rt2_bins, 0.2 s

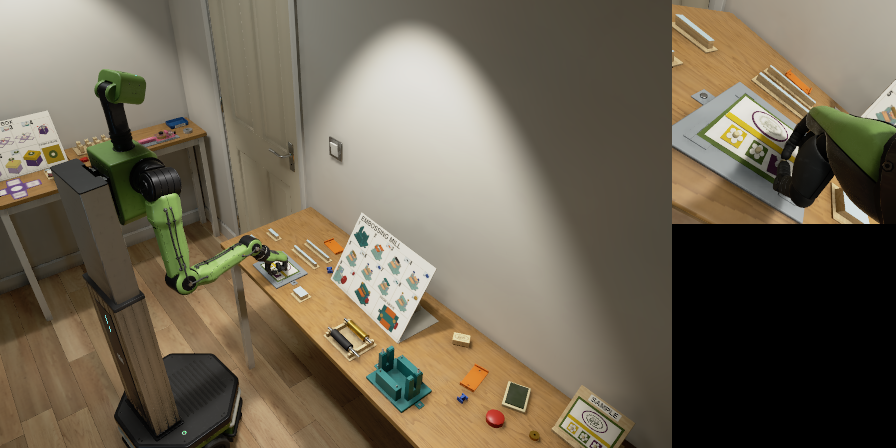R 440 -228 21, 2 -5 -100, 99 -12 2, 0, tips 17 35 107, 19 54 108, 7 45 65, -10 43 57. Base. Camera -531 -1608 1390, 57 60 -56, 72 -69 -2

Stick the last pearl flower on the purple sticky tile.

0 128 128 126 128 128 128 255 128 127 129 128 129 129 128 127 130 128 127 130 128 128 128
